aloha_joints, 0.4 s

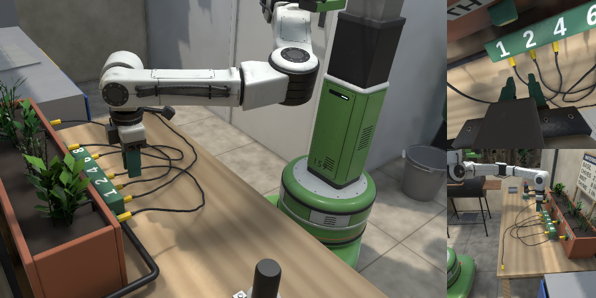R joints -55 79 90 86 -79 -89 -23, 838 82 111, 0 0 -100, -15 -99 0, 26. Torso joints 437. Base. Camera 1109 761 613, -52 -67 -53, -80 59 5
[-0.956, 1.378, 1.567, 1.502, -1.375, -1.562, -0.396, 0.28, 0.437, 0.000, 0.000, 0.000]

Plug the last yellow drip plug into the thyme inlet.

[-0.892, 1.410, 1.562, 1.783, -1.417, -1.615, -0.358, 0.28, 0.437, 0.000, 0.000, 0.000]
